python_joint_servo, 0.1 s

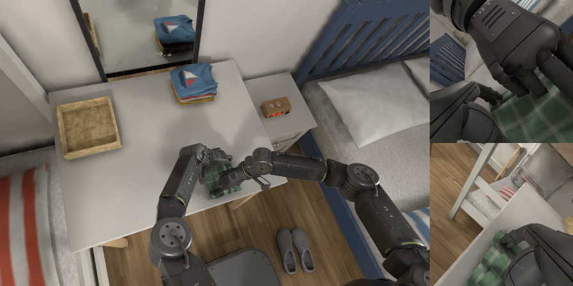R joints 62 23 -84 82 89 -52 -40, 486 21 814, -1 -2 -100, -1 100 -2, 81, tips 13 -11 103, 20 89 104, 5 90 105, -9 34 55, -18 32 50. L joints 76 17 -106 54 -47 48 105, 575 25 812, -1 -4 -100, -1 100 -4, 81, tips 13 10 102, 20 -89 105, 6 -90 105, -8 -34 55, -18 -33 50. Torso joints 723. Base. Camera 339 274 1748, 32 -27 -91, -35 -93 15
right.servo_j([1.087, 0.409, -1.470, 1.436, 1.547, -0.905, -0.703])
right.gripper.move(0.081)
right.move_thumb(0.013, -0.011, 0.103)
right.move_index(0.020, 0.089, 0.104)
right.move_middle(0.005, 0.090, 0.105)
right.move_ring(-0.009, 0.034, 0.055)
right.move_little(-0.018, 0.032, 0.050)
left.servo_j([1.327, 0.299, -1.843, 0.944, -0.825, 0.833, 1.839])
left.gripper.move(0.081)
left.move_thumb(0.013, 0.010, 0.102)
left.move_index(0.020, -0.089, 0.105)
left.move_middle(0.006, -0.090, 0.105)
left.move_ring(-0.008, -0.034, 0.055)
left.move_little(-0.018, -0.033, 0.050)
torso.move(0.723)
base.move(0.000, 0.000, 0.000)

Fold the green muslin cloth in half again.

right.servo_j([1.097, 0.407, -1.473, 1.442, 1.541, -0.917, -0.685])
right.move_index(0.020, 0.090, 0.104)
right.move_middle(0.004, 0.089, 0.106)
right.move_little(-0.017, 0.033, 0.049)
left.servo_j([1.336, 0.306, -1.843, 0.957, -0.825, 0.834, 1.847])
left.move_thumb(0.013, 0.012, 0.102)
left.move_index(0.020, -0.088, 0.105)
left.move_middle(0.005, -0.090, 0.106)
left.move_ring(-0.008, -0.034, 0.056)
left.move_little(-0.017, -0.033, 0.049)
